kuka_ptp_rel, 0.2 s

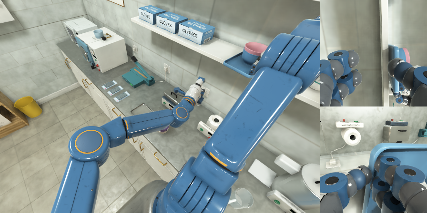R joints 81 19 -11 61 -152 -81 86, 134 -721 640, 40 0 -92, 92 0 40, 0, tips 0 -13 115, 15 9 119, -16 6 119. L joints -32 96 58 78 -9 -33 111, 285 -539 568, 23 -97 -4, 0 -4 100, 33, tips 0 29 116, 15 -27 117, -15 -27 117. Torso joints 529. Camera 38 -54 1020, 48 -44 -76, -68 -73 0

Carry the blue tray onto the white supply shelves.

R: PTP_REL {A1 -0.08, A2 0.46, A3 -0.01, A4 -0.71, A5 0.00, A6 -0.21, A7 0.24}
R: GRIP(0.5)
L: PTP_REL {A1 2.28, A2 0.39, A3 -0.07, A4 1.32, A5 -1.77, A6 0.38, A7 0.34}
